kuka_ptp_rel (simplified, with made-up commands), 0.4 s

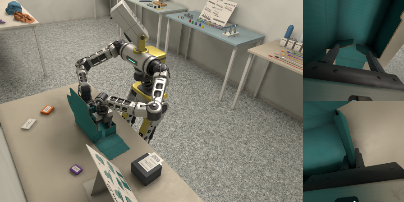R joints 67 19 -83 90 67 -93 70, 431 -50 30, 0 -6 -100, 0 -100 6, 11. L joints 69 43 -76 102 75 -92 -33, 442 178 85, 1 0 -100, -100 0 -1, 79. Torso joints 408. Base. Camera 925 1091 1030, -55 -59 -58, -76 64 7

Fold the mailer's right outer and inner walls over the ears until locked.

R: PTP_REL {A1 0.98, A2 -0.77, A3 -0.82, A4 -0.78, A5 0.75, A6 -0.84, A7 0.04}
R: GRIP(4.8)
L: PTP_REL {A1 0.04, A2 -0.02, A3 0.03, A4 -0.02, A5 0.05, A6 -0.05, A7 -0.01}
L: GRIP(79.1)
